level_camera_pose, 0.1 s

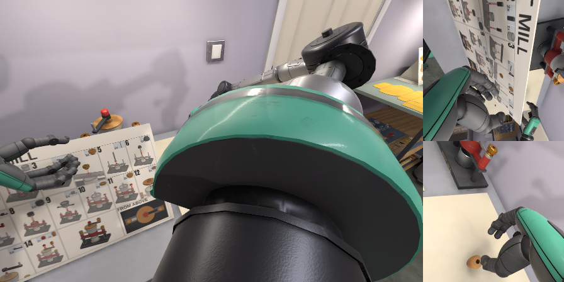R -33 455 620, 0 100 0, -92 0 40, 39, tips 15 20 124, 23 73 125, 6 74 125, -10 41 65, -22 39 60. L -301 281 303, 54 17 83, 4 -98 18, 30, tips 15 -24 124, 21 -69 126, 4 -69 125, -12 -70 122, -28 -72 109. Base. Head -73 38. Camera 564, 3 62 78, 100 -4 0
R492614405500600500408500540039t500500500i500500500m500500500r500500500l500500500 L425570326554517583504402518030t500500500i500500500m500500500r500500500l500500500 B500500500 E500500

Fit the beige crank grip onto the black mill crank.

R497622406500600500408500539039t500499500i500501500 L425570326553517583504402518030i500501500
